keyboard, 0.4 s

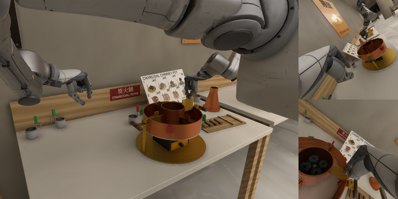R 212 338 1011, -8 99 11, -53 -13 84, 0, tips 17 43 133, 18 55 135, 7 49 67, -11 46 60. L -220 259 711, 21 91 37, -45 42 -78, 8, tips 16 -33 134, 17 -67 136, 7 -47 80, -11 -43 71. Base. Camera 577, 1 34 94, 100 -3 0

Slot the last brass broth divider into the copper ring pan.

R> f12 thumb -1 0 0 L> x1
